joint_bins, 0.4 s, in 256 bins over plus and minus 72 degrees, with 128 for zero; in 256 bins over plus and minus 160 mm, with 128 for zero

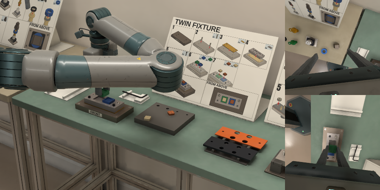R joints 68 82 -53 137 99 -103 -8, 372 -412 79, -1 0 -100, 89 -45 0, 31. L joints 114 11 -90 64 -70 104 -125, 673 37 283, 0 0 -100, 0 -100 0, 128. Torso joints 581. Camera -1098 -820 817, 88 16 -45, 17 -98 -1

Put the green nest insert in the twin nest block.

127 127 128 129 127 129 129 1 128 128 128 128 128 128 128 255 128
